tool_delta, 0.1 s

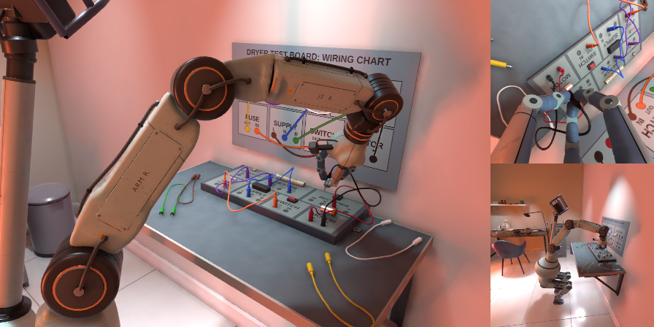R 211 352 804, -21 88 43, 25 -37 89, 9, tips 0 -12 145, 12 6 146, -10 6 146. Base. Camera 505, 0 36 93, 100 -1 0

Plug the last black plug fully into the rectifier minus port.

R469529510490506468491t500505498i488497494m512497494
